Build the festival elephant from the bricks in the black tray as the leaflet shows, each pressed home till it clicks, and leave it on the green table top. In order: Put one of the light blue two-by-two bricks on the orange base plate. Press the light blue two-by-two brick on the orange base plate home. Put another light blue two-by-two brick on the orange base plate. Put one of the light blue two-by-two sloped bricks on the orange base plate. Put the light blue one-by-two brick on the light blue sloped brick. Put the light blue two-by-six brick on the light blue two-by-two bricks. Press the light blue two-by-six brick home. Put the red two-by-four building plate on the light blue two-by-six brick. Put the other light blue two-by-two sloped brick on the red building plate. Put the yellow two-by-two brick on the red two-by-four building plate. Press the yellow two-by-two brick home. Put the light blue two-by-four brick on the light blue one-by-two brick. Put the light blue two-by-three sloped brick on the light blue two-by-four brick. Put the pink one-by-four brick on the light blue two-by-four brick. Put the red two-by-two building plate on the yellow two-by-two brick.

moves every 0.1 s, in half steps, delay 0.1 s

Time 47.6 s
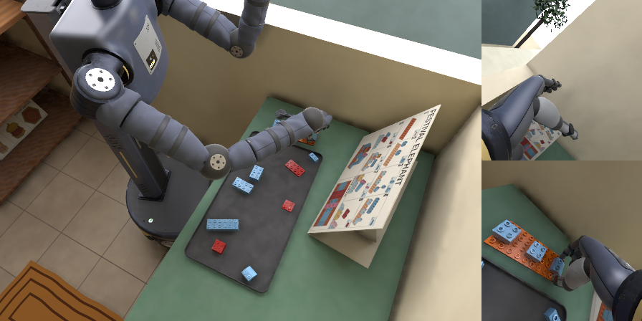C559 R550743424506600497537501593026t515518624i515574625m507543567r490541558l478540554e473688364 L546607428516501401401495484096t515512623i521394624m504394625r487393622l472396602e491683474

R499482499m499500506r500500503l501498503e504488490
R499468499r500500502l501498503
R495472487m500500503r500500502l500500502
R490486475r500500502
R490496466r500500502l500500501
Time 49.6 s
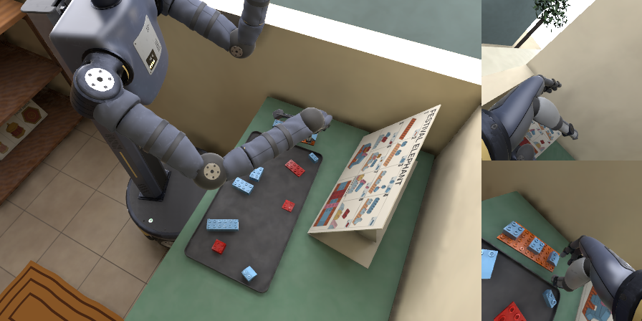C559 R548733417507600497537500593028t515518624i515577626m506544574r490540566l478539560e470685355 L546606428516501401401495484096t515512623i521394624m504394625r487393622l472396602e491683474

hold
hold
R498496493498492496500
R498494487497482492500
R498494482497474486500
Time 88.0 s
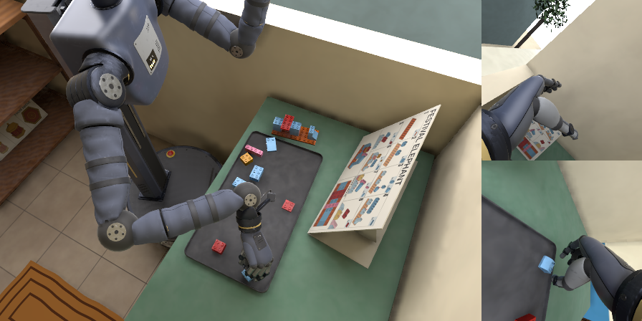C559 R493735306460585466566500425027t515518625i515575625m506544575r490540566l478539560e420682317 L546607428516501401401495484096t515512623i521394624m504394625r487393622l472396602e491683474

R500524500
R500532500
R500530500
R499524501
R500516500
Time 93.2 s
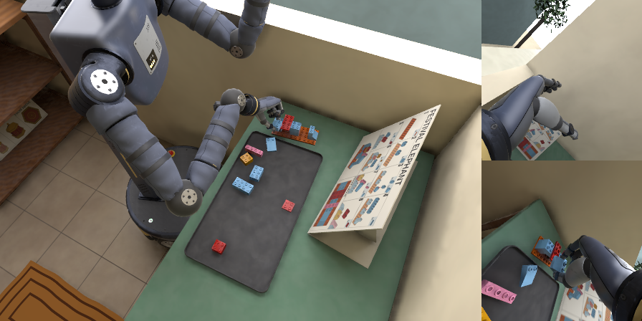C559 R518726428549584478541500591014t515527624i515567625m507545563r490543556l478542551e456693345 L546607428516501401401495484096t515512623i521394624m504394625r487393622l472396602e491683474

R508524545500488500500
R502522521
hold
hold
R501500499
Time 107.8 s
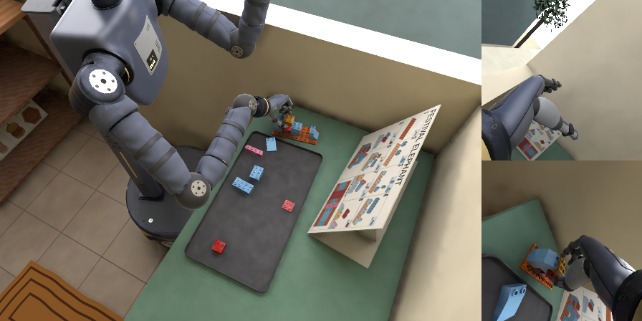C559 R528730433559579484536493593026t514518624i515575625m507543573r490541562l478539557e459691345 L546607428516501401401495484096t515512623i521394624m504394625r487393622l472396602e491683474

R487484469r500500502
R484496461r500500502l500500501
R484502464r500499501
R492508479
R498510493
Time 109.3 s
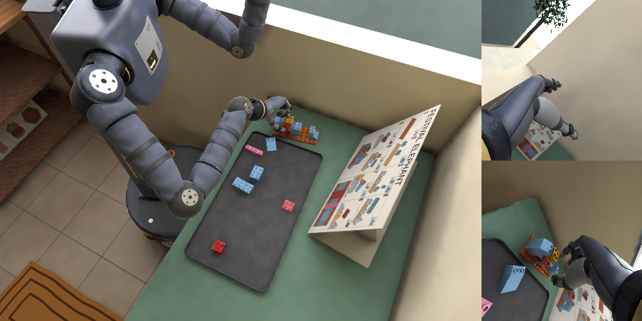C559 R525723425559579484536492593027t515518625i516577626m507543575r490540566l478539560e455687337 L546607428516501401401495484096t515512623i521394624m504394625r487393622l472396602e491683474

Ri499499500
hold
R498498496
R486490482500502500500
R471482463500504503500
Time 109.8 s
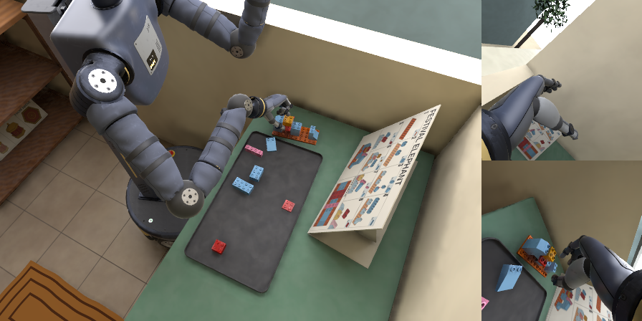C559 R524722424559579484536493593026t515518625i515576626m507543575r490540566l478539560e455686336 L546607428516501401401495484096t515512623i521394624m504394625r487393622l472396602e491683474

R455488440500506506500e458474448
R443496423499508507500e441468437
R438506416499510507500
R438510416500510508500
R438516416500510508500
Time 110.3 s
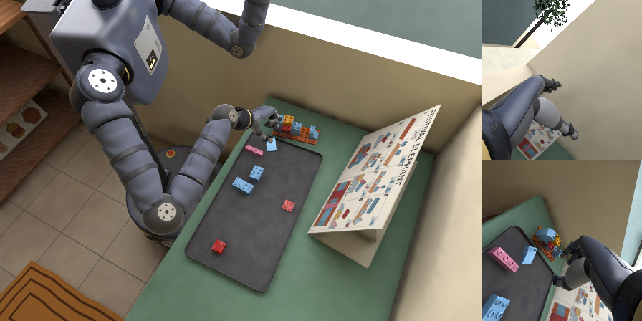C559 R511721406553582479543495590026t515518625i515576626m507543575r490540566l478539560e438679321 L546607427516501401401495484096t515512623i521394624m504394625r487393622l472396602e491683474

R438520416499510510500
R438526419499510510500
R440530421500510508500
R447536427500508508500
R455540440500508508500
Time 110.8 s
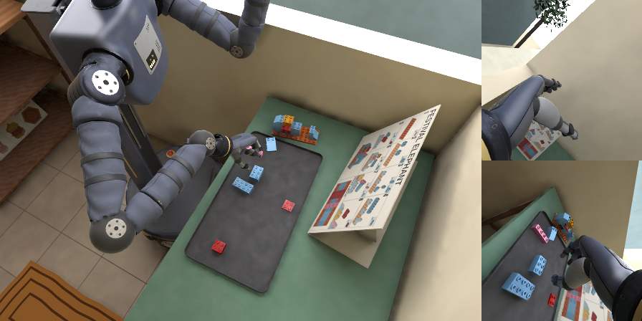C559 R494728384545586475551498586026t515518625i515576626m507543575r490540566l478539560e416667310 L546607428516501401401495484096t515512623i521394624m504394625r487393622l472396602e491683474

R470540459
R483534477
R494520489499502501500
R499508499
R501500501500500500500
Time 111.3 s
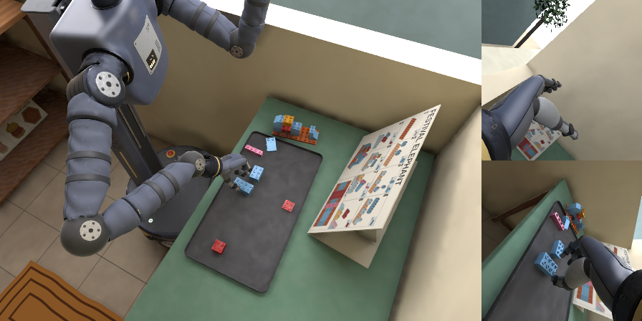C559 R488736376541587474554500584026t515518625i515576626m507543575r490540566l478539560e410665309 L546607428516501401401495484096t515512623i521394624m504394625r487393622l472396602e491683474

hold
R500500500
R500502500
R499512501
R499522501
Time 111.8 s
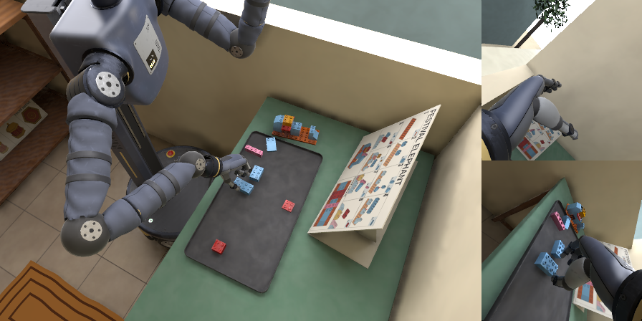C559 R488736376541587474553500585026t515518625i515576626m507543575r490540566l478539560e411665309 L546607428516501401401495484096t515512623i521394624m504394625r487393622l472396602e491683474

R499530499
R499530499
R500524500
R500516500
R500508500
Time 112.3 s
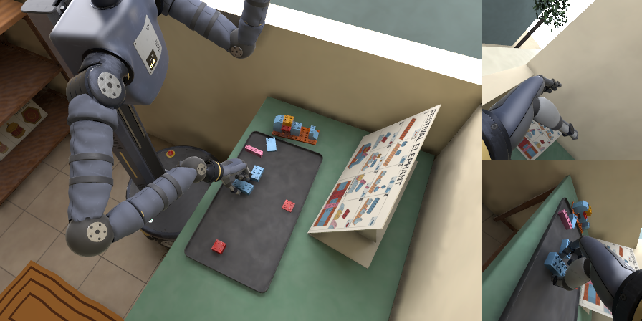C559 R488743376541587474553500585026t515518625i515576626m507543575r490540566l478539560e411669310 L546607428516501401401495484096t515512623i521394624m504394625r487393622l472396602e491683474

hold
hold
Rt500505500i500495500
Ri500494500
Rt500505500i500494500
Rt500505500i500494500
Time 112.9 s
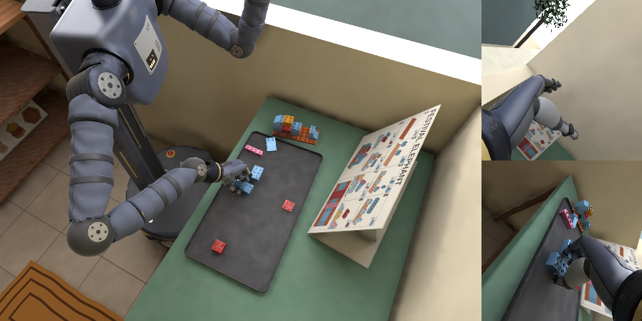C559 R488744376541587474553500585019t515523625i515570626m507543575r490540566l478539560e411669310 L546607428516501401401495484096t515512623i521394624m504394625r487393622l472396602e491683474

Rt500505500i500494500
Rt500505500i500494500
Rt500507498i501492498m500500499r500500499
Rt502519494i503481493m500500497r500500497l501501498
Rt503530489i505470488
Rt504533488i506469487m500500497r500500497l501500497
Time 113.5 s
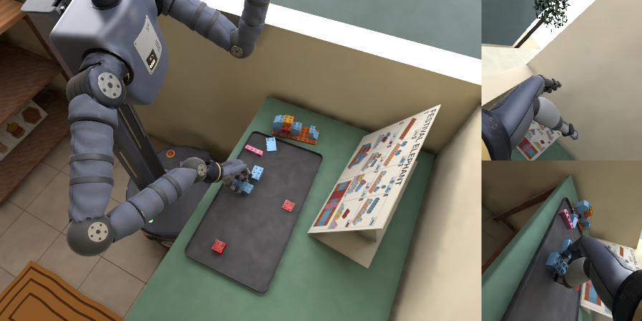C559 R488743376541587474553500585015t515525624i515566625m507544573r490540565l479539558e411669310 L546607428516501401401495484096t515512623i521394624m504394625r487393622l472396602e491683474

R500498500m500500497r500500497l500500498
R499490501i500469486m500500497r500500497l500500498
R503472503i506470487m500500497r500500497l500500498
R512452511m500500497r500500497l501501498
R527440524501496501500
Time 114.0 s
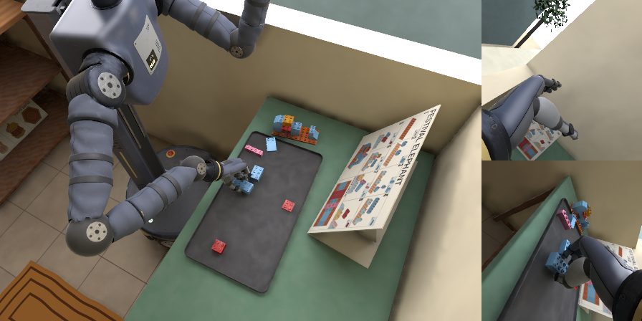C559 R489739376541587474553500585014t515526624i515566625m507544568r490540560l479540555e411667309 L546607427516501401401495484096t515512623i521394624m504394625r487393622l472396602e491683474

R544444543501494501500m500500497r500501497l500501498e551506506
R560452555500492500500
R569462564500492500500m500500497l500500498
R572470566500490500500
R574476568500490500500m500501498r499501499l500501498
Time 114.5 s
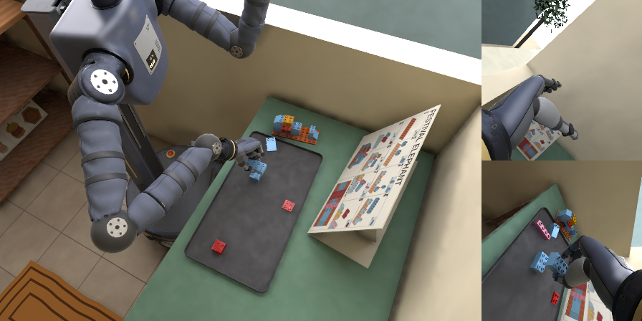C559 R503727390542588477548500588014t515526624i515566625m507544564r490541557l479541552e430672315 L546607428516501401401495484096t515512623i521394624m504394625r487393622l472396602e491683474

R575480569500492500500
R574486570500492500500
R574490570500490500500t504532487m500501500r500502499
R575494569500490497500
R575496569500492497500
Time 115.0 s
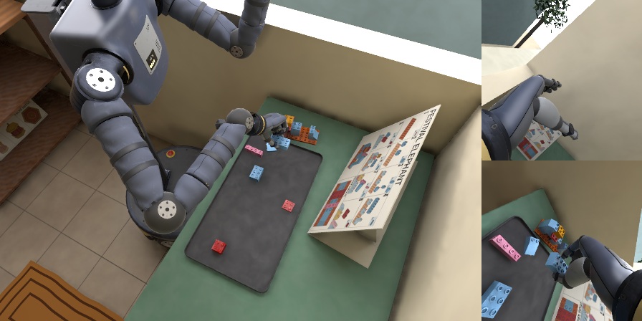C559 R523723408544588481540500592014t515526624i515566625m507545563r490543556l478542551e453678329 L546607428516501401401495484096t515512623i521394624m504394625r487393622l472396602e491683474

R574502568500492500500e571500565
R572508566500490500500e565496565
R563518558501492499500
R547528546501496499500
R527534524
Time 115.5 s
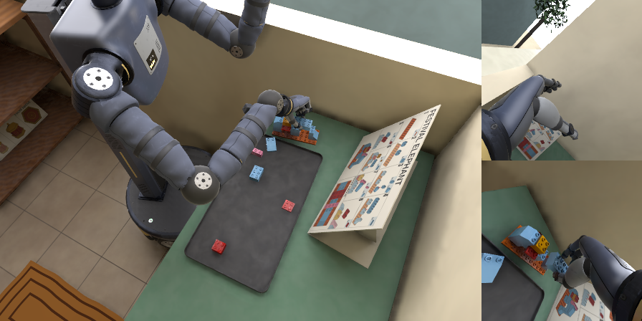C559 R541725426545588484533500594015t515526624i515566625m507545563r490543556l478542551e468679346 L546607428516501401401495484096t515512623i521394624m504394625r487393622l472396602e491683474

R507534507
R500520497
R499508499
hold
hold
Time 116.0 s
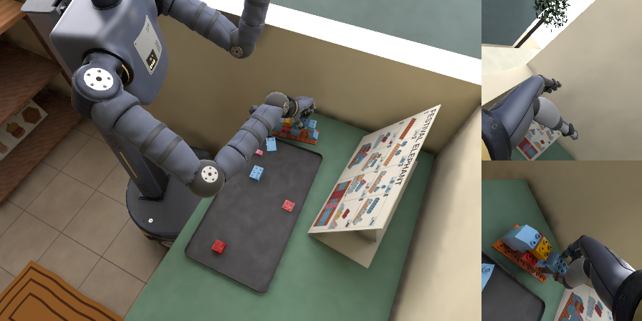C559 R543731427546588484533500594015t515526624i515566625m507545563r490543556l478542551e468681348 L546607427516501401401495484096t515512623i521394624m504394625r487393622l472396602e491683474

R500500500500498500500
R500504500
R501506499
R500508500
R501508501
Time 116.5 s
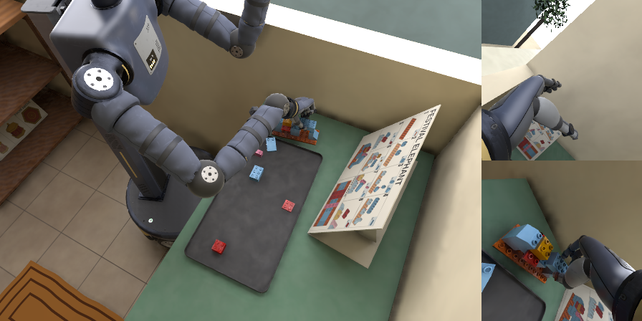C559 R544732427546588484532500595015t515526624i515566625m507545563r490543556l478542551e468682348 L546607428516501401401495484096t515512623i521394624m504394625r487393622l472396602e491683474

R499508501
R500504500
hold
R500502500
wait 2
R500506500
R500510500
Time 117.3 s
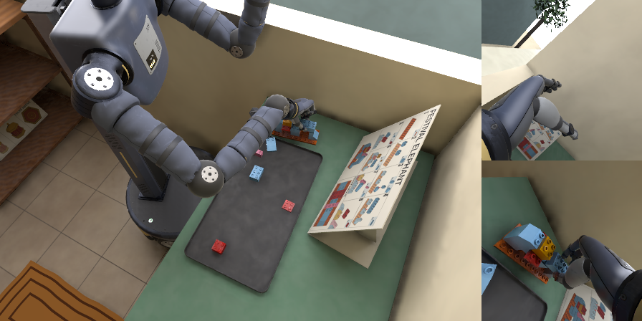C559 R544733428546588484532500595015t515526624i515566625m507545563r490543556l478542551e468682349 L546607428516501401401495484096t515512623i521394624m504394625r487393622l472396602e491683474

R501514499
R503520500
R504522498
R504522498
hold
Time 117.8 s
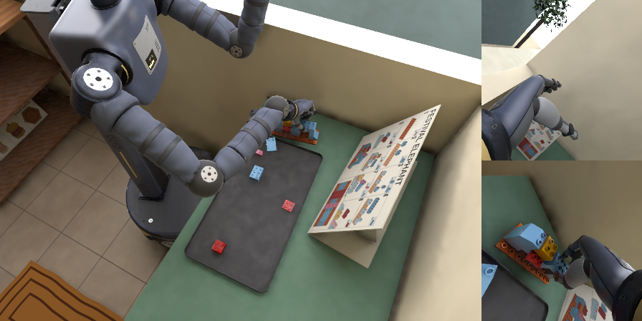C559 R544734428546587485532499595015t514526624i515566625m507545563r490543556l478542551e468683349 L545606428516501401401495484096t515512623i521394624m504394625r487393622l472396602e491683474

hold
hold
R500508497t504525492i504477492
R499498499t501509498i501492498
R499496499t500499500i500501500
Rt500498500i500502500
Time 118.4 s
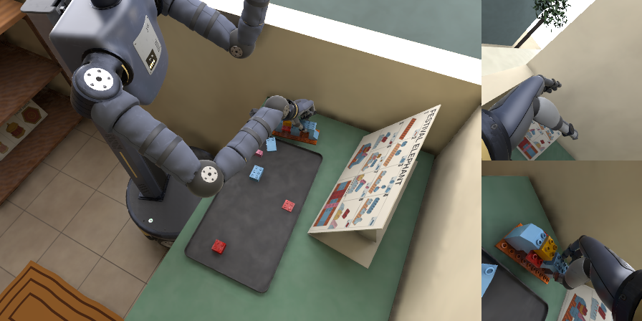C559 R544734428546588484532500595016t515525624i515567625m507545563r490543556l478542551e468682349 L546607428516501401401495484096t515512623i521394624m504394625r487393622l472396602e491683474

Rt500497500i500502500
Rt500496500i500503500
Rt500493500i500508500m500499505r500498503l500498504
Rt500495500i500506500m500498507r500499503l500499503
Rm500498507r500498506l501498506
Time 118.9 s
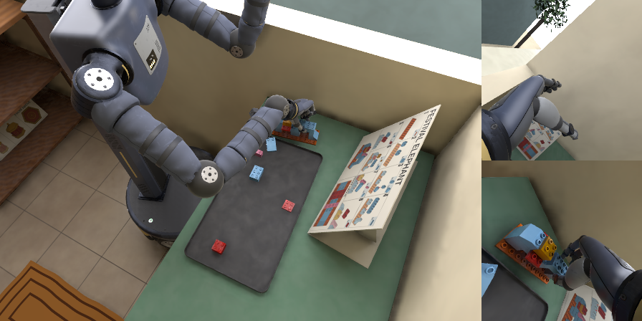C559 R544733428546588484532500595025t514519624i515573625m507544565r490542557l478541552e468682349 L546607428516501401401495484096t515512623i521394624m504394625r487393622l472396602e491683474

R500498500t501500500m499500506r500499503l501499503
R500484500m499500504r500497504l500500502
R500468500m500500503r500498503l500500502
R500460500m500500502r500499503
R497462500
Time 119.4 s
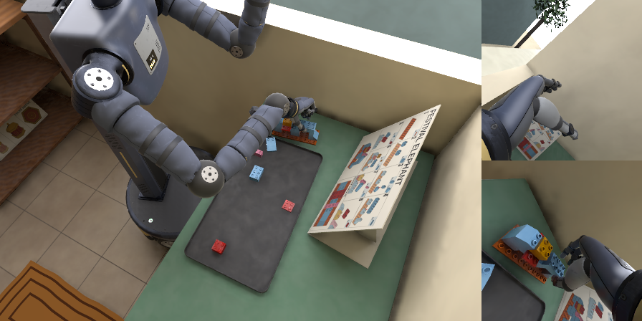C559 R544729428546588484532500595027t515518624i515576625m506543573r490539563l478540557e469680348 L546607428516501401401495484096t515512623i521394624m504394625r487393622l472396602e491683474

R487468496499510501500r500501502l500500502
R477476493499520501500
R470488491500530500500
R468496490500534500500l501500501
R466502490500536500500
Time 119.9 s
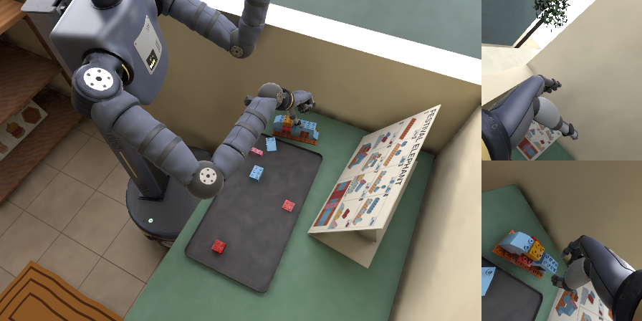C559 R538723426542588477547500588027t515518624i515576625m506543574r490540566l478539559e467682347 L546607428516501401401495484096t515512623i521394624m504394625r487393622l472396602e491683474

R467504492500536500500e492520506
R467506492499536499500
R468508490499536499500
R468510490500536500500
R468510490499536501500
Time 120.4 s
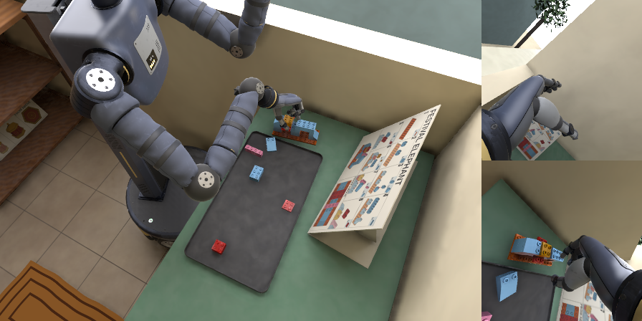C559 R529724422533588465574500568027t515518624i515576625m506543574r490540566l479539560e465688349 L546607428516501401401495484096t515512623i521394624m504394625r487393622l472396602e491683474

R470512491499536501500
R470514491500536500500
R471514490499534499500
R471516490497534500500
R473520491499536501500e498518526
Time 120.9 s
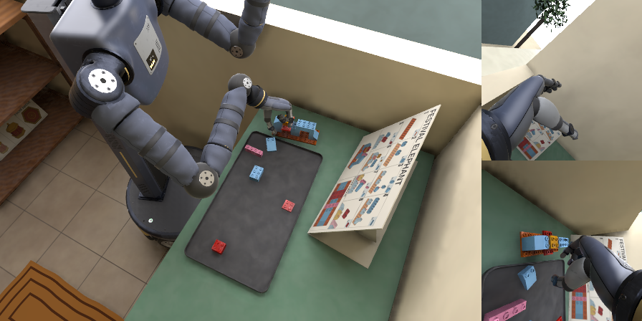C559 R521727419520588456591499540027t515518624i515576625m506543574r490540566l479539560e463695355 L546607428516501401401495484096t515512623i521394624m504394625r487393622l472396602e491683474

R476522491499536501500
R478524491499532501500
R481524494500528500500
R488524495500522500500
R494522497500514500500
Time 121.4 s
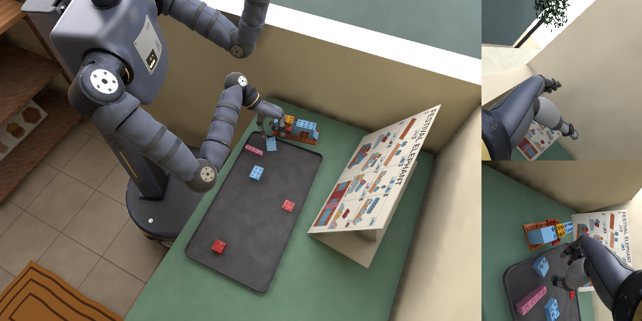C559 R514733417506588453599500512027t515518624i515576625m506543574r490540566l479539560e461700361 L546607428516501401401495484096t515512623i521394624m504394625r487393622l472396602e491683474

R499514499
hold
hold
hold
R499510501497502500500
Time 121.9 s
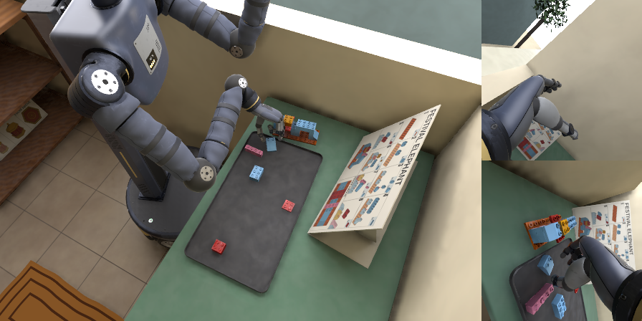C559 R514736417504588452600500508027t515518624i515576625m506543574r490540566l479539560e461701362 L546607428516501401401495484096t515512623i521394624m504394625r487393622l472396602e491683474

R499522501
R499530501
R500530500
R499524499
R500518500
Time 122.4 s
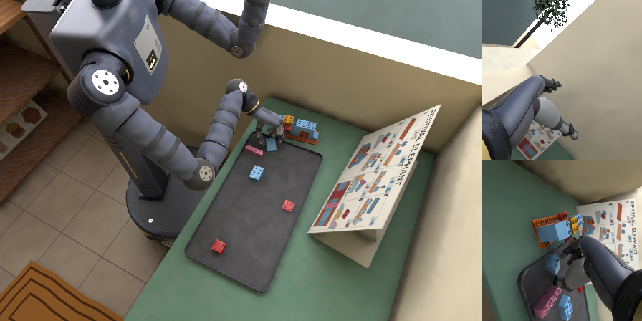C559 R514743417503587451600500507027t515518624i515576625m506543574r490540566l479539560e459703363 L546607428516501401401495484096t515512623i521394624m504394625r487393622l472396602e491683474

hold
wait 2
R500500500
Rt500504500i500496500
Ri500495500
hold
